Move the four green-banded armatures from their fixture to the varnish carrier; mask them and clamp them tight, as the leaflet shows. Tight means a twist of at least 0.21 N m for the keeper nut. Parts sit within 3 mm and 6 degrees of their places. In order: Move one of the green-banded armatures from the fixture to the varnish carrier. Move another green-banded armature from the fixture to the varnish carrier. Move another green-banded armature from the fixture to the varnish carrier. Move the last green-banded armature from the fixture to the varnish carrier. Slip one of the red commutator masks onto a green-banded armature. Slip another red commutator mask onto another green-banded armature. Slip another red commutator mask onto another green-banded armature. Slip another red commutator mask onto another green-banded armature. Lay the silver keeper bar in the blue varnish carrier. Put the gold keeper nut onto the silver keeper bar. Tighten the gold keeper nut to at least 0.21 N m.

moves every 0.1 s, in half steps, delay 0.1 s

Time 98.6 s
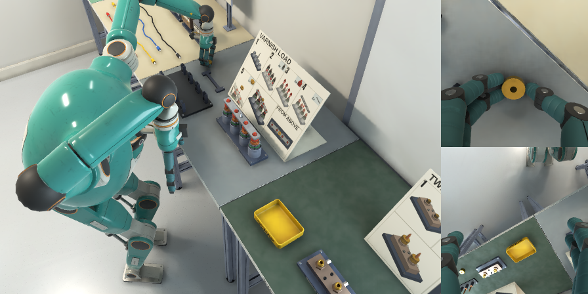C550 R463695404501600500500500600126t500425646i512574647m488574647e405660363 L472782619499600498540502592026t500522645i512479647m488480647e403695616

Lt500485495i500512497m500510497
L500496500t500484494i500512496m500511496
L499480499m500512496
L501460496t500486495i500512496
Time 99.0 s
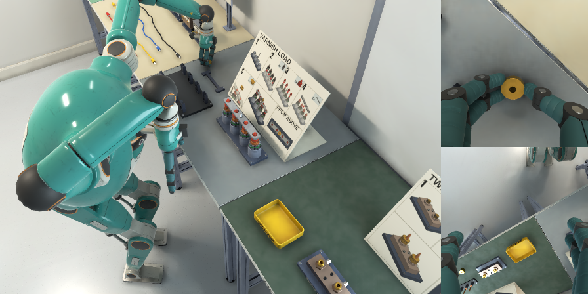C550 R463695404500600500500500600126t500425646i512574647m488574647e405660363 L472782619499600498540502592021t500519644i512481646m488481646e403695616

L506440480500498500500
L513430459500496500500e494502500
L523438429500492500500e511502500
L532452404500490500500e528500500
